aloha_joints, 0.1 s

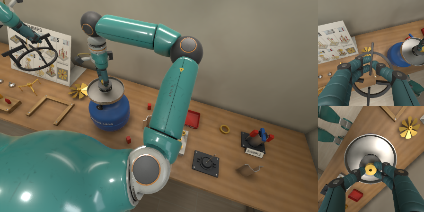R joints 141 47 -85 99 118 -87 51, 440 0 1013, 0 1 -100, 87 50 1, 16, tips 0 -20 145, 12 14 147, -12 13 146. L joints 114 91 -44 109 -73 94 -67, 493 258 1128, 41 -22 -89, -49 -87 -1, 0, tips 0 8 145, 12 -7 146, -12 -7 146. Torso joints 381. Camera -41 -218 1502, 62 -4 -79, 9 -99 11
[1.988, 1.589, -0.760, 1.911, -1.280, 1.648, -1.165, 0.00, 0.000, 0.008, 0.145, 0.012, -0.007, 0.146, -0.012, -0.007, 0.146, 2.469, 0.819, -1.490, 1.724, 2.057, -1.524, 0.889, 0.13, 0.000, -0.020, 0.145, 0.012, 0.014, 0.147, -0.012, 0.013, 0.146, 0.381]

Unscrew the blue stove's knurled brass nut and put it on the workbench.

[1.998, 1.585, -0.758, 1.907, -1.278, 1.660, -1.162, 0.00, 0.000, -0.024, 0.123, 0.012, 0.021, 0.130, -0.012, 0.027, 0.121, 2.417, 0.815, -1.409, 1.731, 2.015, -1.578, 0.426, 0.01, 0.000, -0.010, 0.141, 0.012, 0.002, 0.143, -0.012, 0.003, 0.142, 0.381]
